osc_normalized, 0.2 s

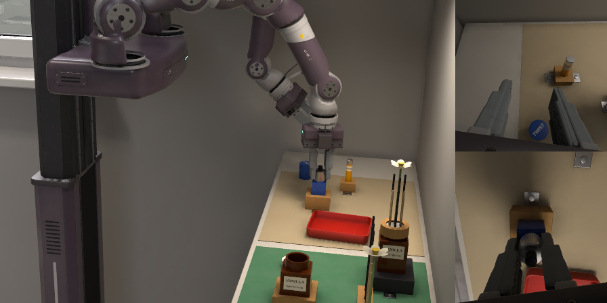R 510 -6 940, 0 1 -100, 98 21 1, 26. L 487 194 1004, 74 1 -67, -13 -98 -16, 45. Base. Camera 571 -1777 1596, -15 93 -33, 99 17 2

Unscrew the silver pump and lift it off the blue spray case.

[-0.004, 0.001, 0.006, -0.005, -0.003, 0.670, 1.00, 0.000, 0.000, 0.000, 0.000, 0.000, 0.000, 0.04, 0.000, 0.000, 0.000]
